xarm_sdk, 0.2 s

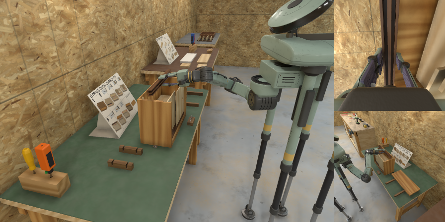R 727 -173 306, 94 -26 -21, -20 6 -98, 31. Base. Camera 675 1065 731, 3 -89 -45, -100 -2 -2
arm.set_servo_cartesian([727.0, -172.5, 305.6, -102.0, 0.3, -105.2])
arm.set_gripper_position(222)
base.move(0.0, 0.0, 0.0)

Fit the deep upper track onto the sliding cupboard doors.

arm.set_servo_cartesian([726.5, -172.1, 303.3, -102.1, 0.2, -105.2])
arm.set_gripper_position(156)
